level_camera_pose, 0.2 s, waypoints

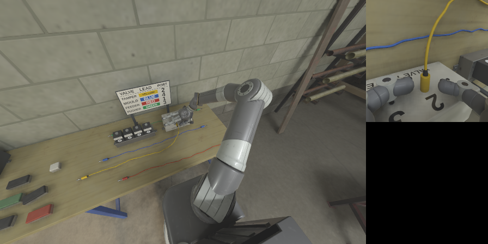R -47 750 632, -55 83 -10, -77 -54 -33, 34, tips 0 -31 157, 30 125 156, 0 26 160, -30 125 156. Base. Camera 833, 0 75 66, 100 0 0
R488688408445583490423446467034t500500500i500500500m500500500r500500500 B500500500

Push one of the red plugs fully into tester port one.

R495685406446584494420447472034t500501501m500501501
